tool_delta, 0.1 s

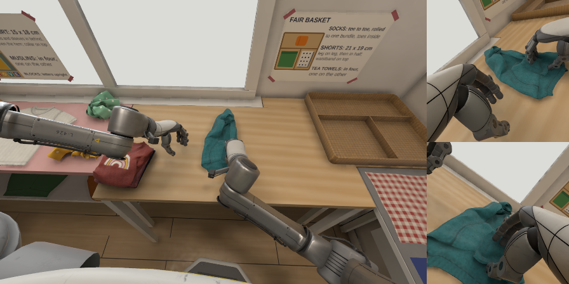R 63 626 420, -3 95 31, 4 -31 95, 40, tips 14 22 134, 25 79 135, 6 78 135, -12 80 131. L -131 568 421, 17 98 -12, -56 0 -83, 41, tips 14 -22 134, 25 -80 135, 6 -80 135, -12 -81 131. Base. Head 9 52. Camera 1496, 0 79 62, 100 0 0

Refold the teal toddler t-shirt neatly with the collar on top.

R499509503501501500499t501500500r500500500 L499500500500500501501t500500500i500500500m500500500r500500500 B500500500
